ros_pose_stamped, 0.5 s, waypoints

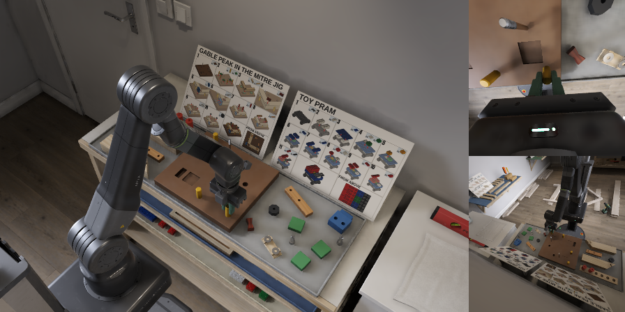R 439 -136 77, 0 0 -100, -1 -100 0, 17. Base. Camera -173 -611 1226, 53 39 -75, 59 -80 0
pose: {position: {x: 0.4391, y: -0.1356, z: 0.0767}, orientation: {x: 1.000, y: -0.003, z: 0.000, w: 0.001}}
gripper: {position: 0.0174}
base: {forward: 0.0000, left: 0.0000, turn_left: 0.000}

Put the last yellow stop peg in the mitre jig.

pose: {position: {x: 0.4391, y: -0.1355, z: 0.0672}, orientation: {x: 1.000, y: -0.003, z: 0.000, w: 0.001}}
gripper: {position: 0.0000}
base: {forward: 0.0000, left: -0.0001, turn_left: 0.000}
